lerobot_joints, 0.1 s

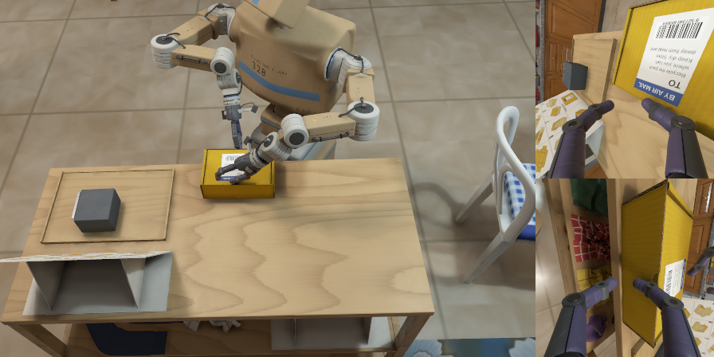R joints 103 7 -89 125 -74 -35 172, 382 33 885, 51 48 -71, 63 35 69, 22, tips 0 -19 146, 0 19 147. L joints 111 35 -97 85 -48 18 111, 556 116 961, 34 -62 -71, -62 41 -67, 40, tips 0 33 148, 0 -23 146. Torso joints 371. Base. Camera 1182 756 2163, -47 -35 -81, -56 83 -4
{"right_j1.pos": 103.3, "right_j2.pos": 7.0, "right_j3.pos": -89.3, "right_j4.pos": 125.1, "right_j5.pos": -73.5, "right_j6.pos": -34.7, "right_j7.pos": 172.0, "right_grip.pos": 18, "right_thumb_x.pos": 0.0, "right_thumb_y.pos": -19.4, "right_thumb_z.pos": 146.4, "right_index_x.pos": 0.0, "right_index_y.pos": 19.4, "right_index_z.pos": 146.9, "left_j1.pos": 111.1, "left_j2.pos": 35.0, "left_j3.pos": -96.9, "left_j4.pos": 85.0, "left_j5.pos": -47.5, "left_j6.pos": 18.1, "left_j7.pos": 111.1, "left_grip.pos": 32, "left_thumb_x.pos": 0.0, "left_thumb_y.pos": 33.3, "left_thumb_z.pos": 148.0, "left_index_x.pos": 0.0, "left_index_y.pos": -23.3, "left_index_z.pos": 146.5, "t1.pos": 370.7, "forward.pos": 0.0, "left.pos": 0.0, "turn_left.pos": 0.0}

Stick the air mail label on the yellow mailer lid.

{"right_j1.pos": 103.6, "right_j2.pos": 7.3, "right_j3.pos": -90.6, "right_j4.pos": 125.0, "right_j5.pos": -71.7, "right_j6.pos": -35.0, "right_j7.pos": 171.3, "right_grip.pos": 18, "right_thumb_x.pos": 0.0, "right_thumb_y.pos": -19.9, "right_thumb_z.pos": 146.5, "right_index_x.pos": 0.0, "right_index_y.pos": 19.3, "right_index_z.pos": 147.0, "left_j1.pos": 111.2, "left_j2.pos": 34.9, "left_j3.pos": -96.9, "left_j4.pos": 84.8, "left_j5.pos": -47.7, "left_j6.pos": 18.3, "left_j7.pos": 111.1, "left_grip.pos": 27, "left_thumb_x.pos": 0.0, "left_thumb_y.pos": 26.1, "left_thumb_z.pos": 146.5, "left_index_x.pos": 0.0, "left_index_y.pos": -23.5, "left_index_z.pos": 146.6, "t1.pos": 370.4, "forward.pos": 0.0, "left.pos": 0.0, "turn_left.pos": 0.0}
